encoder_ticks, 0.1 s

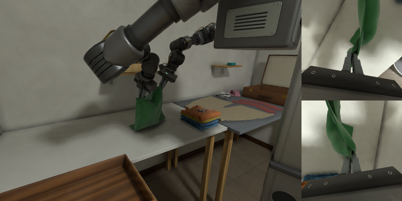R joints 77 22 -102 100 -55 -33 62, 553 -85 1019, 39 21 -90, 91 8 41, 6. L joints 48 28 -66 111 -71 -58 59, 521 109 1017, 52 -21 -83, -85 -15 -50, 6. Torso joints 944. Base. Camera -75 661 1234, 66 -69 -29, -72 -69 0
2923,2301,886,3188,1424,1667,2751,6,2596,2364,1300,3305,1242,1390,2718,6,944,0,0,2048

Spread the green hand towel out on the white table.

2905,2300,879,3220,1402,1605,2823,5,2591,2368,1291,3283,1300,1410,2611,8,944,0,0,2048
